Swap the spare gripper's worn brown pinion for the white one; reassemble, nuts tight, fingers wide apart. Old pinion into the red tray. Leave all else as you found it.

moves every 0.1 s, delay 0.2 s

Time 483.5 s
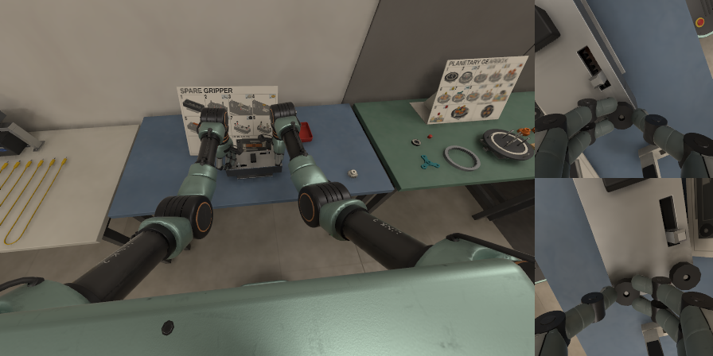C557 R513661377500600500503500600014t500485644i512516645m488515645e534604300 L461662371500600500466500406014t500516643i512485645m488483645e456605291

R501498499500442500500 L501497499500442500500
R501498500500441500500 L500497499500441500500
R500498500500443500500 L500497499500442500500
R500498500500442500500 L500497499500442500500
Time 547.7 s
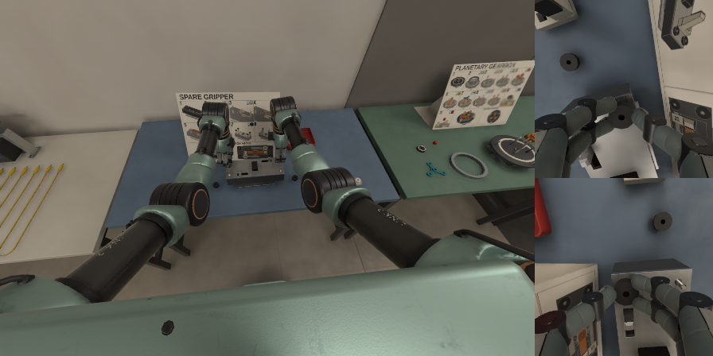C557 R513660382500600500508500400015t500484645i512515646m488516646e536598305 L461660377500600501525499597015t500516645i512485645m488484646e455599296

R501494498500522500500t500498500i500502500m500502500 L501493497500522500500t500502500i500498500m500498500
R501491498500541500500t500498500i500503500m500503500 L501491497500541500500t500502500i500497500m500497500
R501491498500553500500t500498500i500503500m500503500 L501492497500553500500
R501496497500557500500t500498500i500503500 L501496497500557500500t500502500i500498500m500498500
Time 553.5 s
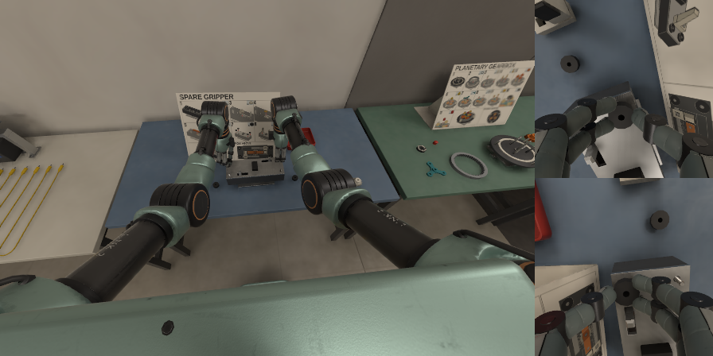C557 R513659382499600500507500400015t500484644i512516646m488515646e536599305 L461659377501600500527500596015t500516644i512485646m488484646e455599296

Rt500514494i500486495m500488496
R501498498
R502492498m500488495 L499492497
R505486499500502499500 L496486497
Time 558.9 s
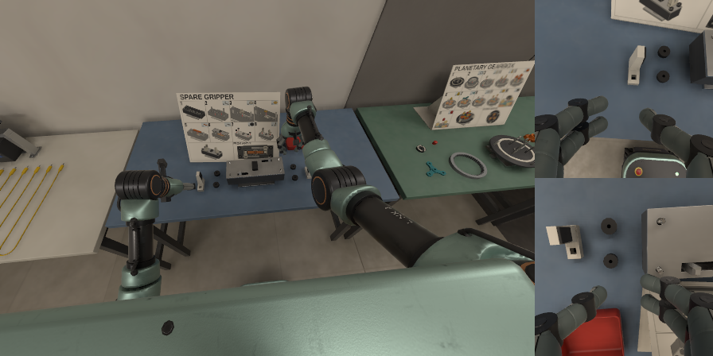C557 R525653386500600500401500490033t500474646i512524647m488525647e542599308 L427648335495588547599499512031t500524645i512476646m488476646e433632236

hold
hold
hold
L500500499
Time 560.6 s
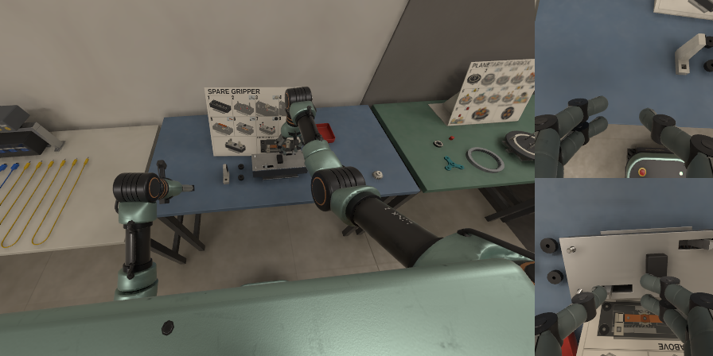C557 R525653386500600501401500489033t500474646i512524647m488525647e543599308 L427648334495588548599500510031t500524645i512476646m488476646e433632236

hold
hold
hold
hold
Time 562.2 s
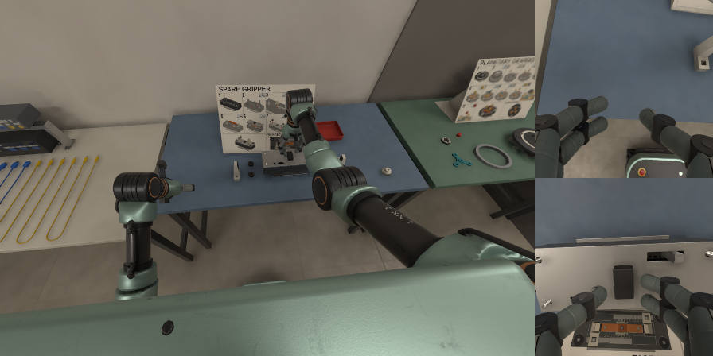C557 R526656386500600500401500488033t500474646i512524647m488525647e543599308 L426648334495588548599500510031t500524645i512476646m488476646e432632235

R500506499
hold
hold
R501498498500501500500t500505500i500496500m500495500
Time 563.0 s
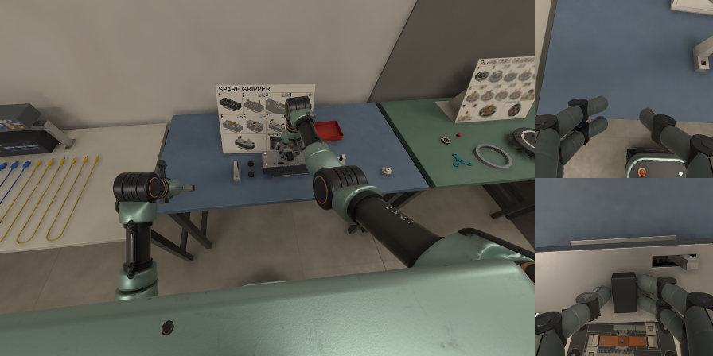C557 R526662386500600500401500490023t500480646i512520647m488520647e543599308 L426648334495588548599500510031t500524645i512476646m488476646e431632235

R501497498t500516495i500489497m500488497
R501492498t500527487i500480492m500479492
R500485499t500530484i500476490m500476489
R500481499m500476489
R500480498i500476490m500475489
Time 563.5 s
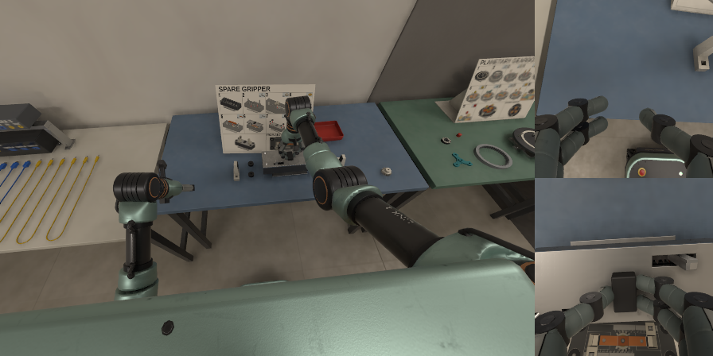C557 R526661386500600500401500490018t500483645i512518646m488518647e543599307 L426648334495588548599500510031t500524645i512476646m488476646e431632235

R502482493
R504485487
R508490476
R512494464
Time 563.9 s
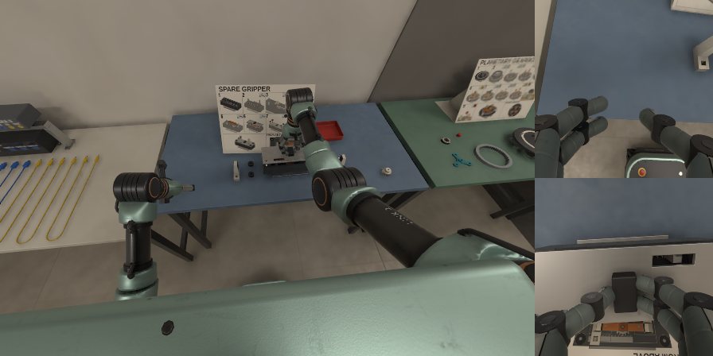C557 R526654385500600500401500490018t500484645i512518646m488518646e542600306 L426648334495588548599500510031t500524645i512476646m488476646e432632235

R515497458
R514498458
R512501464
R509505473
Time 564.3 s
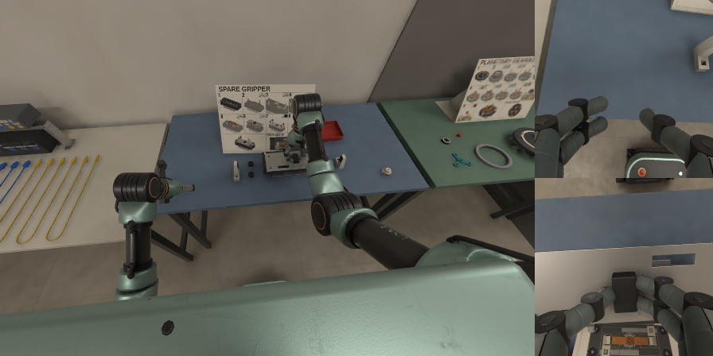C557 R531651372500600501401500490017t500484645i512518646m488518646e543612295 L426648334495588547599500510031t500524645i512476646m488476646e431632235

R506517484
R503529491
R502537495
R501537498
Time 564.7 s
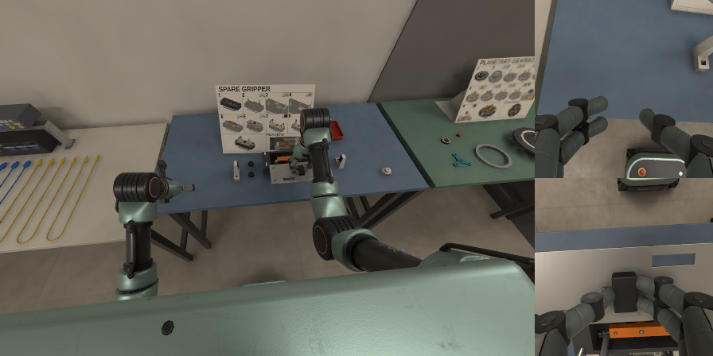C557 R534655360500600501401500490017t500484645i512518646m488518646e544620285 L426648334495588548599500510031t500524645i512476646m488476646e431632235

R501532499
R500521499
R500509499
R500501499
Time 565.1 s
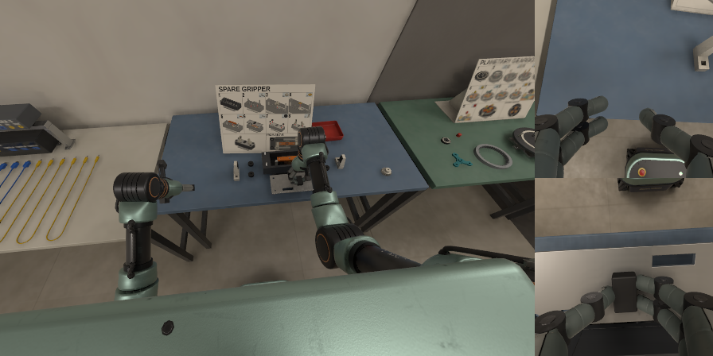C557 R535671359500600500401500490017t500484645i512518646m488518646e546622281 L426648334495588548599500510031t500524645i512476646m488476646e431632235

hold
hold
R501505499500500501500
R501512499500500502500
R501512499
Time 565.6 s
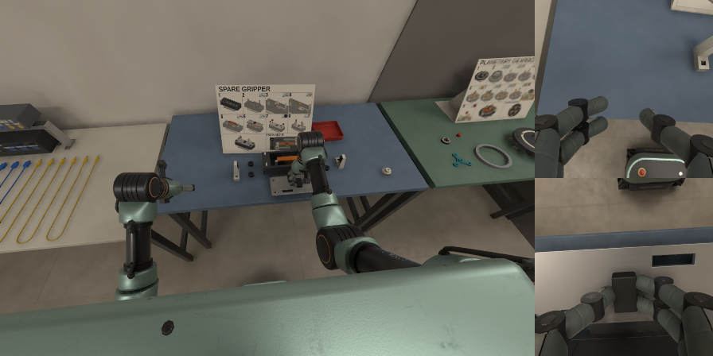C557 R535674359500600500401500490017t500484645i512518646m488518646e546623281 L426648334495588548599500510031t500524645i512476646m488476646e431632235

R500508499
R500504499
hold
hold
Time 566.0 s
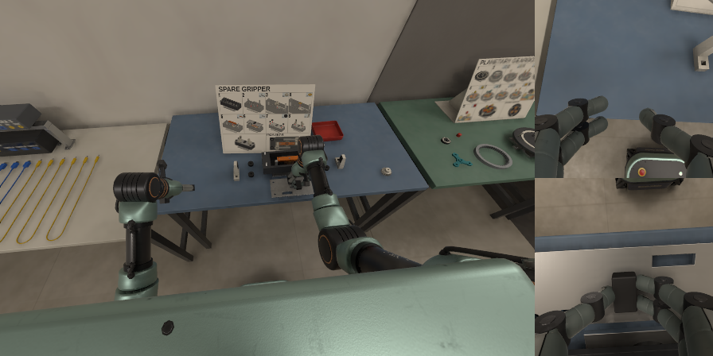C557 R535679359498600500401498490017t500484645i512518646m488518646e547623280 L426648334495588548599500510031t500524645i512476646m488476646e431632235

hold
Rt500515494i500487496m500487495
Rt500499500i500499500m500499500
Rt500498500i500501500m500501500
Rt500498500i500503500m500502500
R501499499m500502500
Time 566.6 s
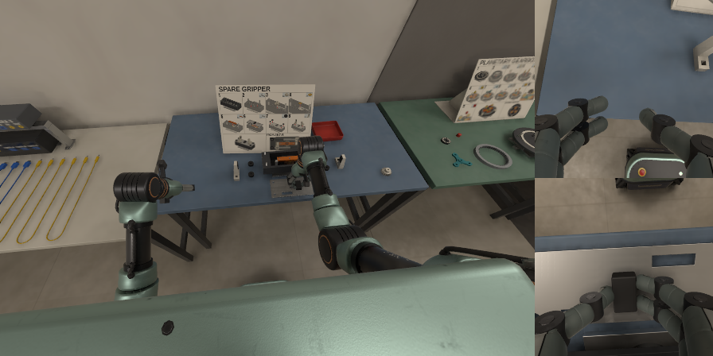C557 R535679359498600500401498490020t500482645i512519646m488519647e548623281 L426648335495588548599500510031t500524645i512476646m488476646e431632235

R501497499i500501500
R500488499
R500477499i500499500
R500466499500505500500t500499500
R499461501500513500500t500498500
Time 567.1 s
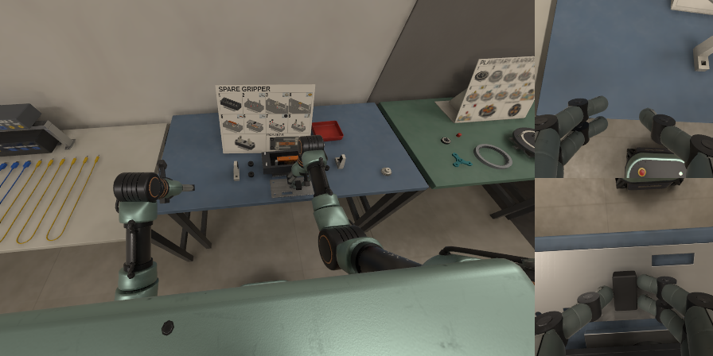C557 R535677359498600500401498490024t500480645i512521646m488521647e547623280 L426648334495588548599500510031t500524645i512476646m488476646e431632235

R497465508499527500500i500501500
R494473516499538500500t500498500
R491483526499545499500
R489492533499549499500
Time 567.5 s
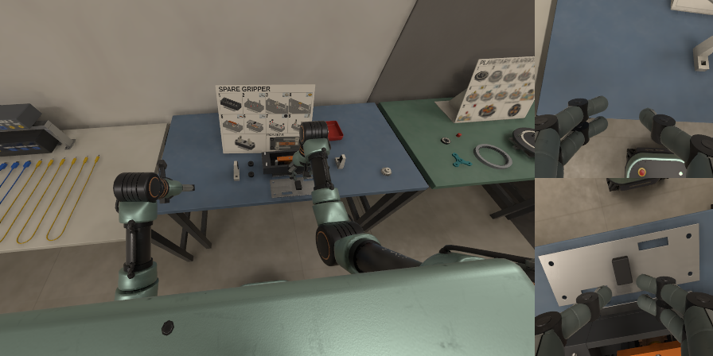C557 R534663361498600500401498511025t500479645i512521646m488521647e546621284 L426648335495588548599500510031t500524645i512476646m488476646e431632236

R488497535500550499500
R488499534501549500500
R489502531501545500500
R491505526501540500500
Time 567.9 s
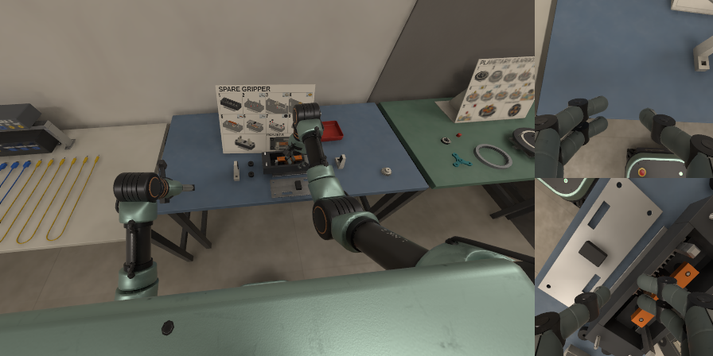C557 R530658374500600499432500574026t500478645i512522646m488521647e544611297 L426648334495588548599500510031t500524645i512476646m488476646e432632235

R495511515501528500500
R499516505501515500500
R501515500
R501511499
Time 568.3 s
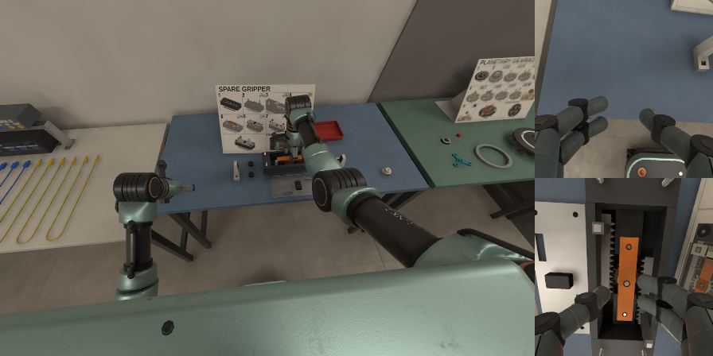C557 R526661385500600500483500599027t500478645i512522646m488521647e543599307 L426648334495588548599500510031t500524645i512476646m488476646e432632235

R500506499
hold
hold
Rm500501500
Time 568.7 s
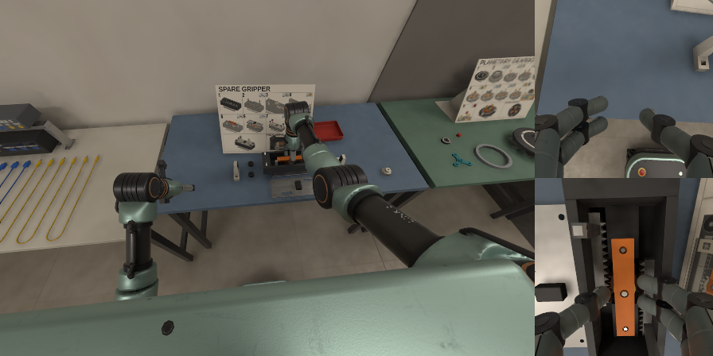C557 R525667386500600500487500599026t500478645i512521646m488521647e543598308 L426648334495588548599500510031t500524645i512476646m488476646e431632235

hold
hold
R500500499i500500501
R500500499500501500500m500502500
Ri500501501
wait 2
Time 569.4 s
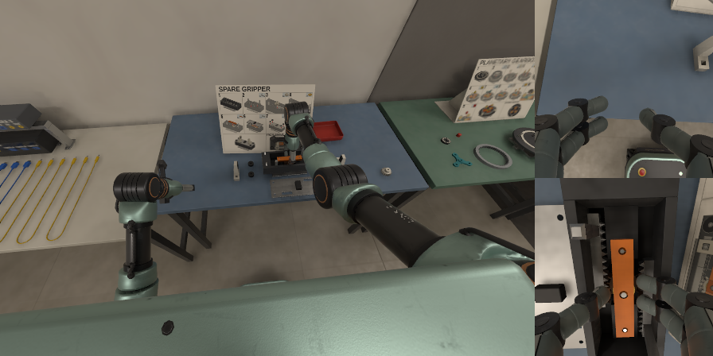C557 R525667386500600501488499599026t500478645i512521647m488520646e543598309 L426648334495588548599500510031t500524645i512476646m488476646e431632235

Rt500504501i500495500m500497501
R501499499499501500500
Rt500504501i500494500m500496501
Rt500506500i500495500m500495500
Rt500502499i500499499m500499499
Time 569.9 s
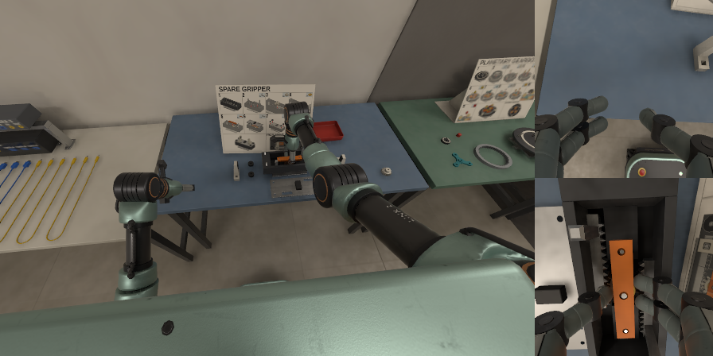C557 R525667386500600500489500599020t500481646i512517647m488518647e543597309 L426648334495588548599500510031t500524645i512476646m488476646e431632235

R500498498t500510496i500493497m500493497
R500493498t500518492i500486494m500487495
R500485499t500523488i500481492m500483493
R501478499500499500500t500522489
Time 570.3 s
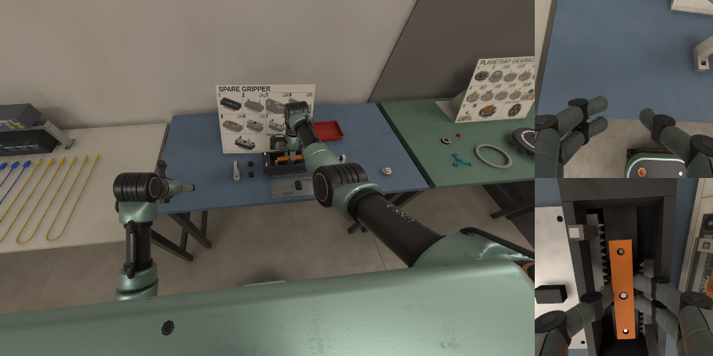C557 R525666386500600500489500599016t500483645i512516647m488516646e543597309 L426648334495588548599500510031t500524645i512476646m488476646e431632235

R501474497500496500500i500481492m500483493
R503477490500485500500
R506482482500474500500
R510490471500466500500
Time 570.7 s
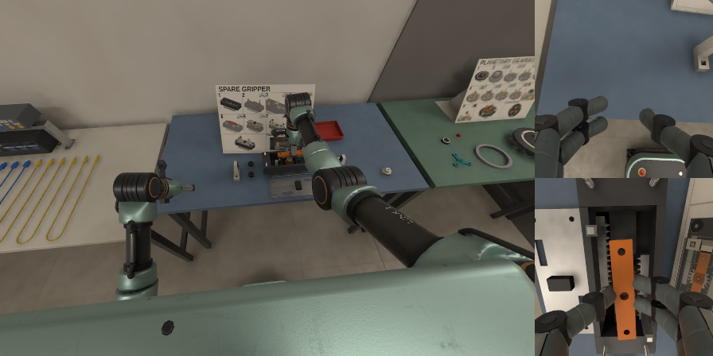C557 R525657385500600500484500599014t500484645i512515646m488516646e542599308 L426648334495588548599500510031t500524645i512476646m488476646e431632235

R513496462500461500500
R515500458499458500500
R515500458499456500500
R512506466499454500500
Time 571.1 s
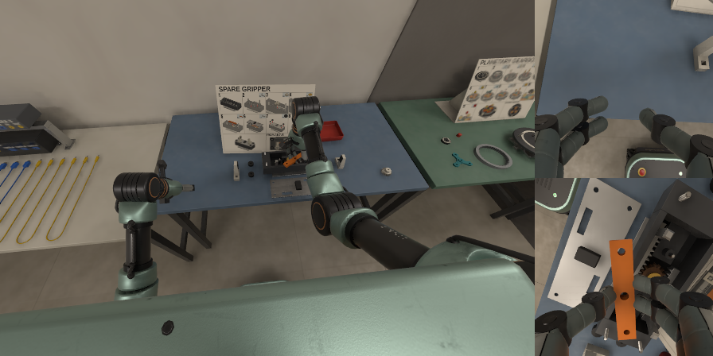C557 R530654372500600501436499577014t500484645i512515646m488516646e543611297 L426648334495588548599500510031t500524645i512476646m488476646e431632235

R508514476499454500500
R504526488500459499500
R502536495500465499500
R501535498499476500500
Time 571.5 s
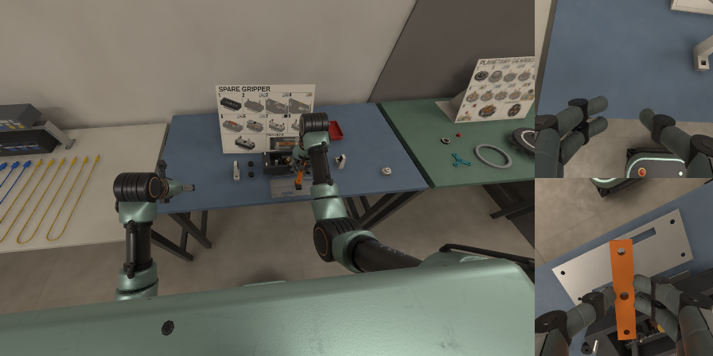C557 R534658360499600500402499520014t500484645i512515646m488516646e545620285 L426648335495588548599500510031t500524645i512476646m488476646e431632235

R501526499500487500500
R501514499
R500505498500499500500
R500499499
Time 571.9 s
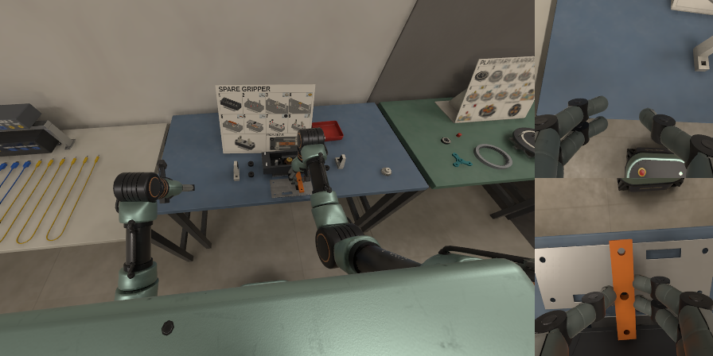C557 R535672359500600499401500489014t500484645i512515646m488516646e546622281 L426648334495588548599500510031t500524645i512476646m488476646e431632235

hold
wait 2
R501504499
R501509499499501501500
R500510498
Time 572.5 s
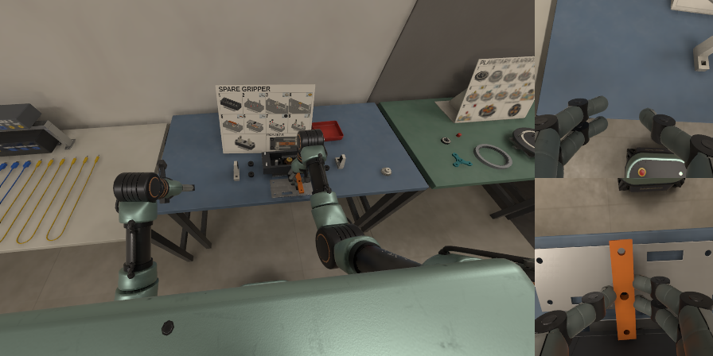C557 R535672359500600499401500489014t500484645i512515646m488516646e546622281 L426648334495588548599500510031t500524645i512476646m488476646e431632235

R500506500
R500504499
hold
hold
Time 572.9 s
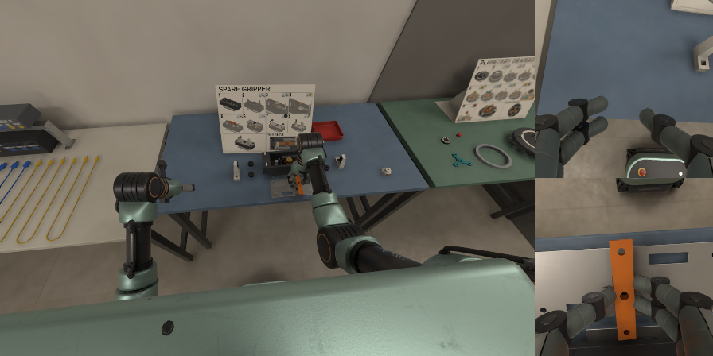C557 R535676359499600498400499490014t500484645i512515646m488516646e547622281 L426648334495588548599500510031t500524645i512476646m488476646e431632235

R501500499t500511496i500490496m500491497
R501499499t500501500i500499500m500499500
Rt500498500i500501500m500501500
Rt500498500i500503500m500503500
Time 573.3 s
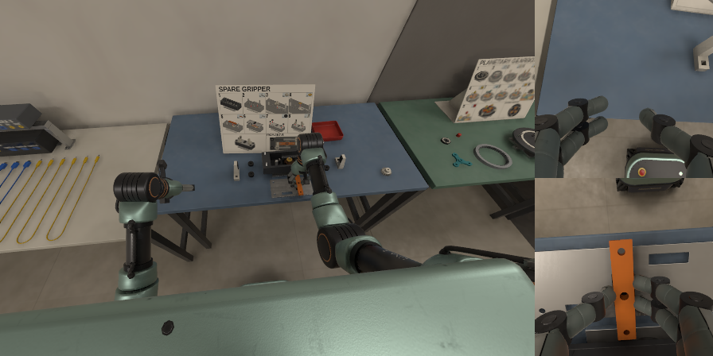C557 R535676359499600498400499490015t500484645i512516646m488516646e547622282 L426648335495588548599500510031t500524645i512476646m488476646e431632235

Rt500497500i500503500m500504500
R500497499t500498500i500503500m500503500
R500486499
R500474500t500499500i500502500
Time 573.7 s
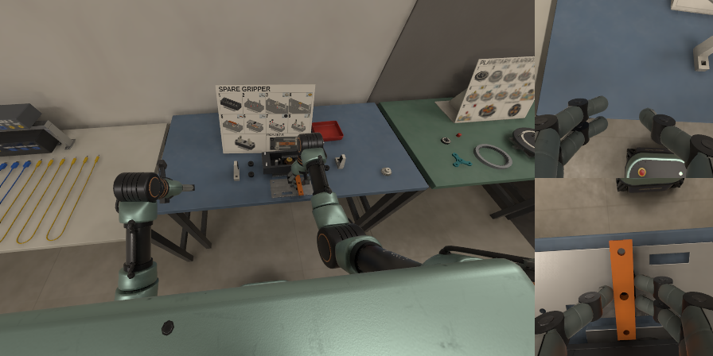C557 R535676359499600498400499490021t500481645i512519647m488519646e547622281 L426648335495588548599500510031t500524645i512476646m488476646e431632235

R499467502t500499500
R497464508501499500500t500498500
R493473521m500501500
R490482534
